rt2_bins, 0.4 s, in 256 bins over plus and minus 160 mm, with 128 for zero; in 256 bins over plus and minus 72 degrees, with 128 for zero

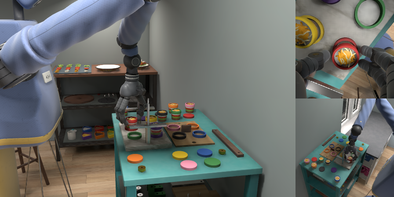R 500 -9 73, -2 0 -100, -84 -55 2, 58, tips 0 -41 176, 15 40 178, -15 40 178. Base. Camera 454 -1282 530, 9 96 -27, 100 -9 0

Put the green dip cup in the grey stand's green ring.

0 139 131 151 128 128 128 148 128 126 128 128 129 128 128 130 128 128 128 128
